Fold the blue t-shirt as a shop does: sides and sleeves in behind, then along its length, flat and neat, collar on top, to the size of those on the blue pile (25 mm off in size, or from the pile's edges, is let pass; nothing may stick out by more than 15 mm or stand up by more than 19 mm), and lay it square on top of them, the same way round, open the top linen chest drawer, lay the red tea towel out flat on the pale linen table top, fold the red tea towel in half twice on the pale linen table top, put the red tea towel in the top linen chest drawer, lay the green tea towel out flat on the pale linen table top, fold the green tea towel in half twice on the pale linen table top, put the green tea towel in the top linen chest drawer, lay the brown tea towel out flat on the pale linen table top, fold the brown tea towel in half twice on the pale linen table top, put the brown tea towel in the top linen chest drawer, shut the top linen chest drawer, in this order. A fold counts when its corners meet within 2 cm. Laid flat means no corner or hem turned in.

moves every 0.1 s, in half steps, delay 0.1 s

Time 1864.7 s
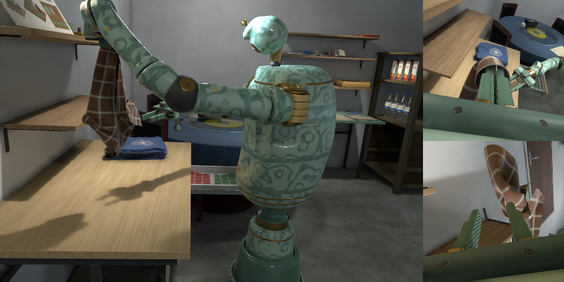C515 R437567562436518425576500435039e521565656 L418497512482533593598502519002e482523446

R503520506499492501500 L509518503479512513500
R502520507499494501500 L510518501479510513500
R504520504500494500500 L508518500479510513500
R502520504500494500500 L508518500478510515500
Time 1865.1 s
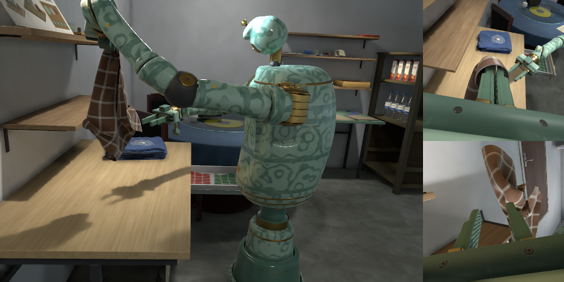C515 R437571563440517421580500440039e520560658 L419501513485545588599514509002e482520448

R499522507500494500500 L508518500479510513500
R500522508500494500500e504508498 L507518501479512513500
R503522506500492500500e510528493 L507516501479512513500
R502520504499492501500 L508516500478510515500
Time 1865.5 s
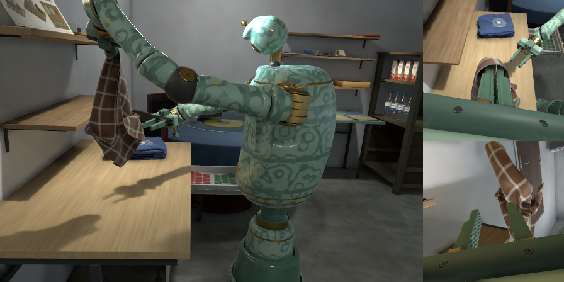C515 R437576564444517419583500444039e521560658 L421504513487557582597524498002e482518450

R503520503499492501500 L507518498478510515500
R503520506500494500500 L507516498479510513500
R503520506500494500500 L506516500479510513500
R503522506500494500500 L507516501481512515500
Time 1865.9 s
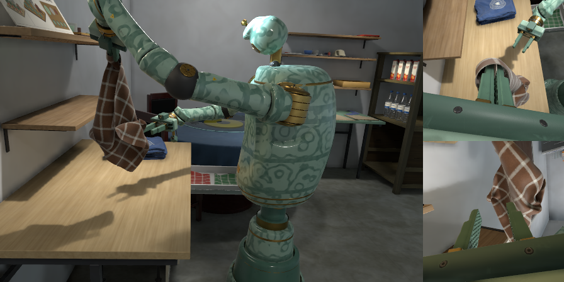C515 R438580565449516416585500448039e523568656 L422508513487567573594533487002e482516451

R503522506499494501500 L507516501482518516500
R502520504499494501500 L507514498482522516500
R502520504500492500500 L507514498482526516500
R502520504500492500500 L507514501482526516500
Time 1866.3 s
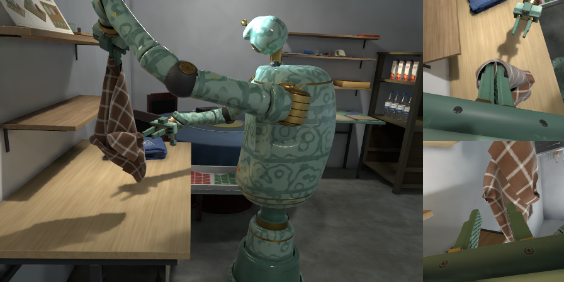C515 R438585566453515413588500453039e525573653 L423512513489575565586540468002e481515454

R503522506500494500500 L507514501483526515500
R503520506499494501500 L507514501485526516500
R504520504499492501500 L508514500483526517500
R503520506500492500500 L507514498482526516500
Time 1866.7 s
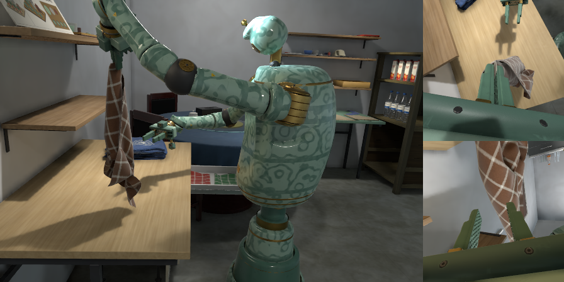C515 R439589567458514410591500458039e526577650 L424515513492581557573544448002e481514457

R503520506500494500500 L506514500482526516500
R502520504500494500500 L506514500483526517500
R501512501 L506514500485526516500
L506512500483526515500
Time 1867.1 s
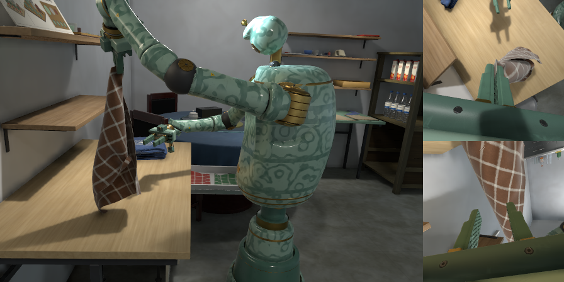C515 R439593568462514409592500461039e526579649 L425518513492587549555544430002e480514459

L506512500482526516500
L506512500483526517500
L504512498485526516500
L503512500483526515500
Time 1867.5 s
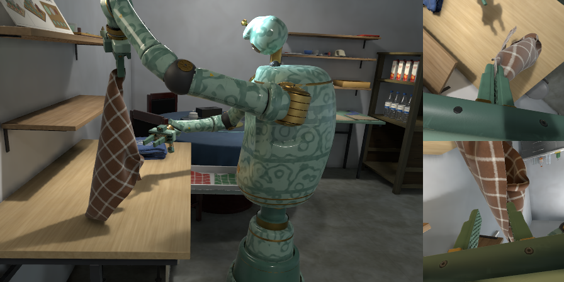C515 R439593568462514409592500461039e526579649 L426521513490591539535540416002e480515461

L503512500482526516500
L504510501485524516500
L503506500490514510500e501498493
hold
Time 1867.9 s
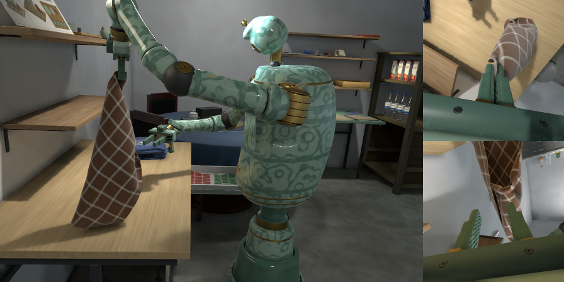C515 R439593568462514409592500461039e526580649 L426523513486594531517533407002e480515461

L501498499
hold
R501500501
hold
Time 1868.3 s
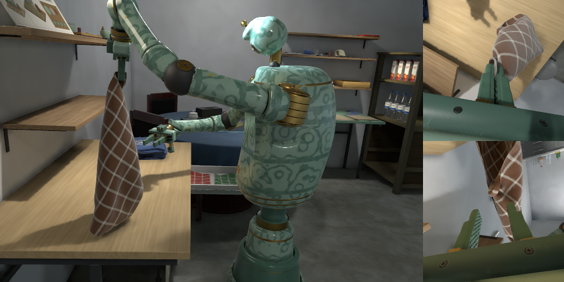C515 R439593568462514409592500461039e526580649 L426523513486594531517533407002e480515461

hold
R500500500
hold
hold
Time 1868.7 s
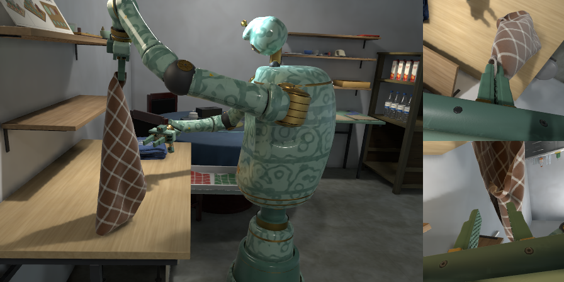C515 R439593568462514409592500461039e526580649 L426523513486594531518533407002e480515461

hold
hold
hold
hold
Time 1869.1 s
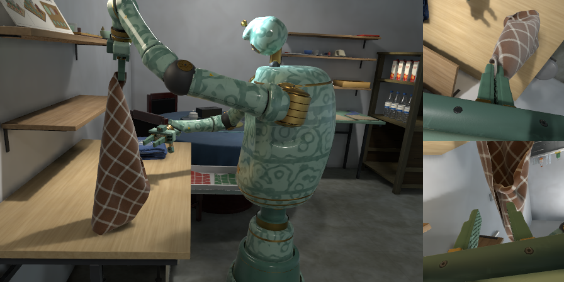C515 R439593568462514409592500461039e526580649 L426523513486594531518533407002e480515461

hold
hold
hold
hold
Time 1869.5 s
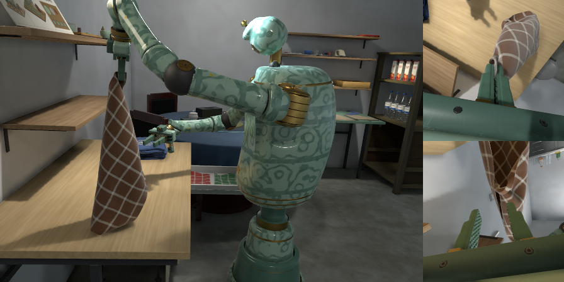C515 R439593568462514409592500461039e526580649 L426523513486594531518533407002e480515461

hold
hold
hold
hold
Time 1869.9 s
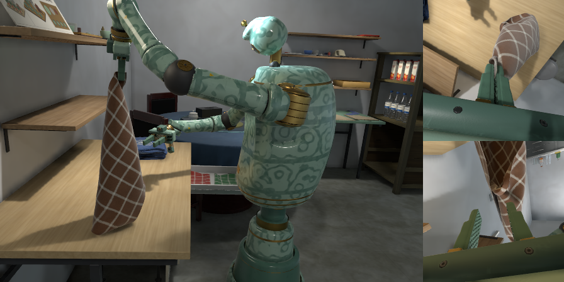C515 R439593568462514409592500461039e526580649 L426523513486594531518533407002e480515461

hold
hold
hold
hold
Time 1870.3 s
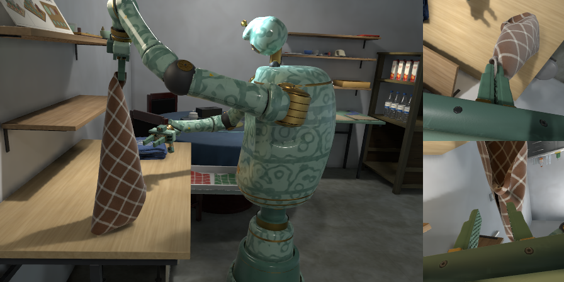C515 R439593568462514409592500461039e526580649 L426523513486594531518533407002e480515461

hold
hold
hold
hold
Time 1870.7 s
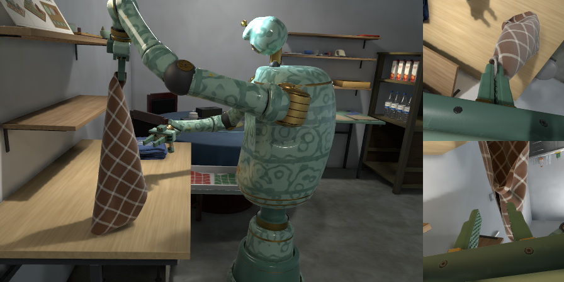C515 R439593568462514409592500461039e526580649 L426523513486594531518533407002e480515461

hold
hold
hold
hold
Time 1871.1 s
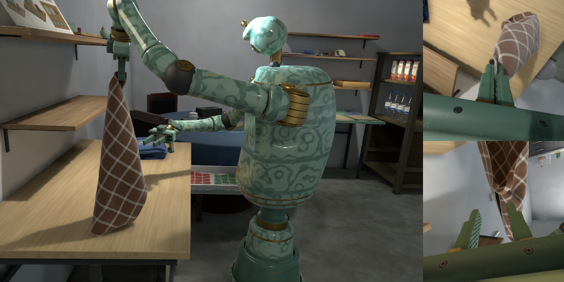C515 R439593568462514409592500461039e526580649 L426523513486594531518533407002e480515461

hold
hold
hold
hold
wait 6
